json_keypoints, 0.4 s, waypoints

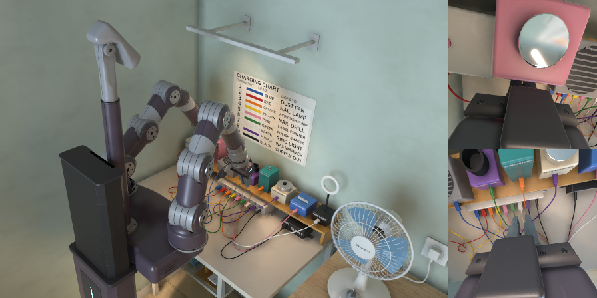R 475 -81 164, 37 0 -93, -1 -100 0, 14. L 575 218 100, 32 0 -95, -1 -100 -1, 9. Base. Camera -642 -956 1154, 64 57 -51, 69 -73 4
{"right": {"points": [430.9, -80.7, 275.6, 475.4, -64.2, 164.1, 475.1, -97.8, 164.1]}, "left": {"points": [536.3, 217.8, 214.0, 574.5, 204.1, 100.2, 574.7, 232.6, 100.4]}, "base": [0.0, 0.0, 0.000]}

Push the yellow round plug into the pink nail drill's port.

{"right": {"points": [430.6, -81.7, 275.8, 474.7, -64.6, 164.3, 474.4, -98.2, 164.1]}, "left": {"points": [536.5, 216.9, 214.4, 575.6, 206.0, 101.1, 575.7, 226.2, 101.0]}, "base": [-0.2, 0.0, 0.000]}
